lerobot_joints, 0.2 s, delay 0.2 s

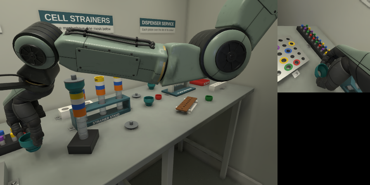R joints -83 28 73 -23 -72 39, 222 663 85, 0 0 -100, 70 71 0, 44, tips 20 25 148, 31 88 150, 8 88 150, -13 50 71. Torso joints 712. Base. Camera -181 452 320, 92 -20 -33, -22 -98 -3
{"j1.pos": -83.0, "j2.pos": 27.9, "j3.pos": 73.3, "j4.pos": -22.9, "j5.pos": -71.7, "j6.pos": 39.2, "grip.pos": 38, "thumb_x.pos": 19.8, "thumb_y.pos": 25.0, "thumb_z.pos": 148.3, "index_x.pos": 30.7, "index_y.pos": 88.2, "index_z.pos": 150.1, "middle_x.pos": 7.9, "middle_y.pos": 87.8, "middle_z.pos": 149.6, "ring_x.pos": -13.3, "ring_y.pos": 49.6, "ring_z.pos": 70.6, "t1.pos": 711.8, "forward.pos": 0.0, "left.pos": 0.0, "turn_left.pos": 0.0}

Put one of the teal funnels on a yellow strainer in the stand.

{"j1.pos": -77.7, "j2.pos": 31.4, "j3.pos": 80.5, "j4.pos": -20.8, "j5.pos": -80.7, "j6.pos": 33.2, "grip.pos": 26, "thumb_x.pos": 20.6, "thumb_y.pos": 38.6, "thumb_z.pos": 146.2, "index_x.pos": 29.7, "index_y.pos": 81.0, "index_z.pos": 148.9, "middle_x.pos": 7.9, "middle_y.pos": 81.7, "middle_z.pos": 148.4, "ring_x.pos": -13.3, "ring_y.pos": 50.4, "ring_z.pos": 67.9, "t1.pos": 711.8, "forward.pos": 0.0, "left.pos": 0.0, "turn_left.pos": 0.0}
